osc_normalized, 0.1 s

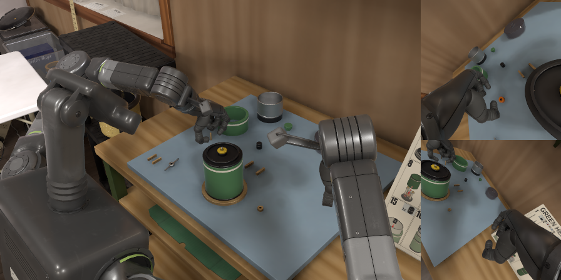R 449 -279 186, -1 0 -100, 88 47 -1, 16, tips 17 25 106, 17 69 108, 6 44 74, -10 40 66, -21 39 59. L 509 117 83, 0 0 -100, -100 0 0, 19, tips 17 -24 109, 17 -72 113, 7 -43 78, -10 -40 66, -22 -39 59. Base. Camera -84 -587 745, 52 62 -59, 74 -67 -6

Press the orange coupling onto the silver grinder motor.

[0.000, 0.000, 0.000, 0.000, 0.000, 0.000, 0.66, 0.000, 0.000, 0.000, 0.000, 0.000, 0.000, 0.000, 0.000, 0.000, 0.000, 0.000, 0.000, 0.000, 0.000, 0.000, 0.000, 0.000, 0.000, 0.000, 0.000, 0.000, -0.51, 0.000, 0.076, 0.012, 0.016, -0.062, 0.006, 0.001, -0.153, 0.088, 0.000, 0.000, 0.000, 0.000, 0.000, 0.000, 0.000, 0.000, 0.000]
